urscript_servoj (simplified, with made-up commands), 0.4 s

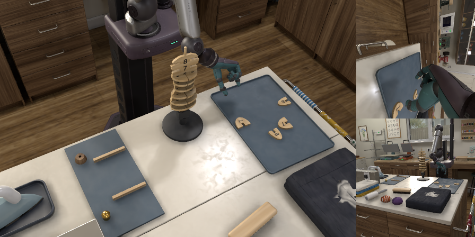R joints -21 26 -18 125 -86 -46 -17, 473 154 964, 64 11 -76, -28 95 -11, 43, tips 15 7 124, 15 86 125, 6 43 74, -10 40 66, -21 39 60. Torso joints 714. Base. Camera 1242 -542 1950, -56 34 -75, 50 86 1
servoj([-0.3639, 0.4549, -0.3199, 2.1829, -1.4964, -0.8055, -0.3050])
rq_move(142)
set_thumb([0.015, 0.007, 0.124])
set_index([0.015, 0.086, 0.125])
set_middle([0.006, 0.043, 0.074])
set_ring([-0.010, 0.040, 0.066])
set_little([-0.021, 0.039, 0.060])
set_torso([0.714])
set_base([0.000, 0.000, 0.0000])

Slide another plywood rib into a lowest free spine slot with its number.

servoj([-0.3618, 0.4513, -0.3226, 2.1856, -1.5027, -0.8073, -0.3030])
set_thumb([0.015, 0.006, 0.124])
set_middle([0.006, 0.043, 0.073])
set_base([0.030, 0.067, 0.0000])
